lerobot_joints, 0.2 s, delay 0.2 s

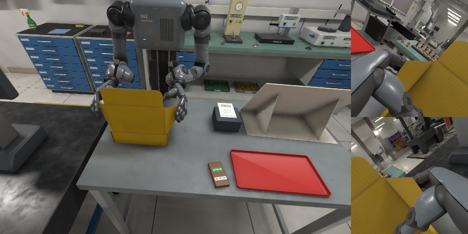R joints -11 13 -25 121 -27 -39 112, 564 -133 165, 68 63 -36, 68 -73 0, 96, tips 17 -13 122, 29 107 123, 6 107 125, -18 107 121. L joints -9 12 -31 118 -40 -43 123, 558 95 167, 71 -60 -35, -65 -76 0, 96, tips 17 13 122, 29 -109 122, 6 -107 125, -18 -107 121. Torso joints 716. Base. Camera 1075 154 584, -75 -3 -66, -7 100 3
{"right_j1.pos": -10.9, "right_j2.pos": 13.4, "right_j3.pos": -24.8, "right_j4.pos": 120.6, "right_j5.pos": -27.1, "right_j6.pos": -38.8, "right_j7.pos": 112.4, "right_grip.pos": 100, "right_thumb_x.pos": 17.0, "right_thumb_y.pos": -12.9, "right_thumb_z.pos": 121.8, "right_index_x.pos": 29.2, "right_index_y.pos": 107.4, "right_index_z.pos": 122.9, "right_middle_x.pos": 5.6, "right_middle_y.pos": 106.9, "right_middle_z.pos": 124.6, "right_ring_x.pos": -17.9, "right_ring_y.pos": 106.5, "right_ring_z.pos": 121.5, "left_j1.pos": -9.3, "left_j2.pos": 11.9, "left_j3.pos": -31.4, "left_j4.pos": 118.2, "left_j5.pos": -39.8, "left_j6.pos": -42.8, "left_j7.pos": 123.1, "left_grip.pos": 100, "left_thumb_x.pos": 16.6, "left_thumb_y.pos": 12.8, "left_thumb_z.pos": 121.8, "left_index_x.pos": 29.4, "left_index_y.pos": -109.2, "left_index_z.pos": 122.2, "left_middle_x.pos": 5.6, "left_middle_y.pos": -106.7, "left_middle_z.pos": 124.7, "left_ring_x.pos": -18.0, "left_ring_y.pos": -107.1, "left_ring_z.pos": 121.0, "t1.pos": 716.1, "forward.pos": 0.0, "left.pos": 0.0, "turn_left.pos": 0.0}

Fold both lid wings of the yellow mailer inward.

{"right_j1.pos": -11.7, "right_j2.pos": 22.5, "right_j3.pos": -26.8, "right_j4.pos": 127.3, "right_j5.pos": -15.3, "right_j6.pos": -41.8, "right_j7.pos": 105.0, "right_grip.pos": 100, "right_thumb_x.pos": 17.1, "right_thumb_y.pos": -13.0, "right_thumb_z.pos": 122.1, "right_index_x.pos": 29.4, "right_index_y.pos": 105.2, "right_index_z.pos": 124.2, "right_middle_x.pos": 5.6, "right_middle_y.pos": 106.9, "right_middle_z.pos": 124.6, "right_ring_x.pos": -18.0, "right_ring_y.pos": 106.7, "right_ring_z.pos": 121.5, "left_j1.pos": -9.9, "left_j2.pos": 19.0, "left_j3.pos": -33.8, "left_j4.pos": 125.1, "left_j5.pos": -28.0, "left_j6.pos": -45.5, "left_j7.pos": 113.4, "left_grip.pos": 100, "left_thumb_x.pos": 16.7, "left_thumb_y.pos": 12.8, "left_thumb_z.pos": 121.8, "left_index_x.pos": 28.4, "left_index_y.pos": -102.2, "left_index_z.pos": 125.2, "left_middle_x.pos": 5.6, "left_middle_y.pos": -106.9, "left_middle_z.pos": 124.7, "left_ring_x.pos": -18.5, "left_ring_y.pos": -107.3, "left_ring_z.pos": 121.1, "t1.pos": 715.9, "forward.pos": 0.0, "left.pos": 0.0, "turn_left.pos": 0.0}
